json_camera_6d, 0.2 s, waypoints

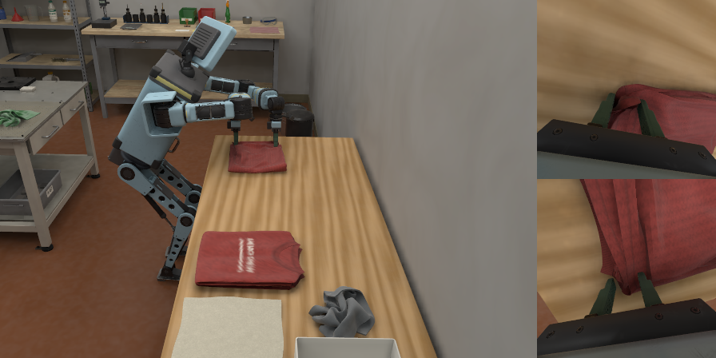R -170 -190 2399, -2 95 30, 4 30 -95, 40. L 37 -187 2403, -1 95 30, 4 30 -95, 40. Base. Camera 1041, 2 -87 -49
{"right": {"position": [-0.170, -0.190, 2.399], "rotation": [0.999, 0.005, 0.040, 0.036, 0.305, -0.952], "gripper": 0.040}, "left": {"position": [0.037, -0.187, 2.403], "rotation": [0.999, -0.004, 0.036, 0.036, 0.305, -0.952], "gripper": 0.040}, "base": [0.000, 0.000, 0.000]}

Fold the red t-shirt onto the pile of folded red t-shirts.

{"right": {"position": [-0.169, -0.189, 2.399], "rotation": [0.999, 0.006, 0.040, 0.036, 0.302, -0.952], "gripper": 0.040}, "left": {"position": [0.038, -0.186, 2.403], "rotation": [0.999, -0.004, 0.037, 0.036, 0.304, -0.952], "gripper": 0.040}, "base": [0.000, 0.000, 0.000]}
